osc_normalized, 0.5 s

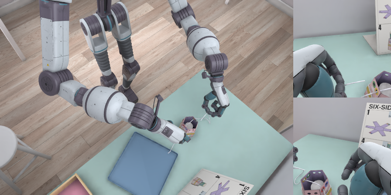R 709 -104 915, -3 49 -87, 99 15 5, 4, tips 24 40 133, 27 76 135, 9 54 93. L 712 90 881, 5 -48 -88, -98 -19 5, 0, tips 24 -51 133, 28 -65 135, 9 -55 79. Base. Camera 880 -490 1932, -34 32 -88, 60 80 6

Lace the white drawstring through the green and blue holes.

[0.000, 0.000, 0.000, 0.000, 0.000, 0.000, 0.92, 0.000, 0.000, 0.000, 0.000, 0.000, 0.000, 0.000, 0.000, 0.000, -0.035, -0.055, -0.018, -0.050, -0.005, -0.059, 1.00, 0.000, 0.000, 0.000, 0.000, 0.000, 0.000, 0.000, 0.000, 0.000, 0.000, 0.000, 0.000]
